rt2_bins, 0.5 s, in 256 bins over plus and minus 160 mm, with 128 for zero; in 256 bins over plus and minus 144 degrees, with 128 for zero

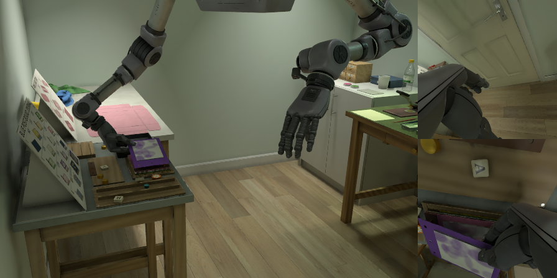R 128 -397 68, -52 84 -13, -7 -19 -98, 0, tips 15 40 125, 21 54 126, 5 53 126, -12 43 56, -28 40 51. L 217 314 266, 0 0 -100, -100 0 0, 96, tips 15 12 123, 26 -105 124, 5 -106 125, -16 -106 122, -40 -102 103. Base. Camera 1043 713 595, -73 -59 -33, -63 78 0

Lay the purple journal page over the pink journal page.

0 129 130 126 125 130 128 255 128 128 128 128 128 128 128 128 128 128 128 128 128 128 128 128 128 128 128 128 128 0 128 128 128 128 128 128 128 128 128 128 128 128 128 128 128 128 128 128
